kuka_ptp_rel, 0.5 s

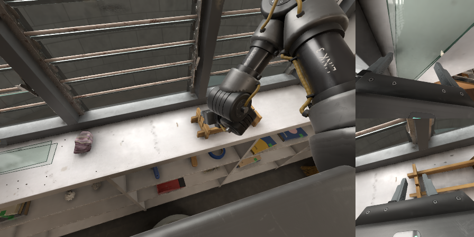R joints 112 17 -144 144 -71 -64 38, 487 -258 143, 74 1 -67, 1 -100 -1, 40. L joints 87 41 -136 39 -58 4 -170, 567 704 24, -1 50 -86, -100 -2 0, 108. Torso joints 922. Base. Camera 123 -24 612, 61 -17 -78, -27 -96 0

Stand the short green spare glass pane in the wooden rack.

R: PTP_REL {A1 -0.23, A2 1.14, A3 0.58, A4 -0.05, A5 0.13, A6 -0.08, A7 -1.30}
L: PTP_REL {A1 0.36, A2 0.15, A3 0.09, A4 0.80, A5 -0.26, A6 -0.58, A7 0.32}
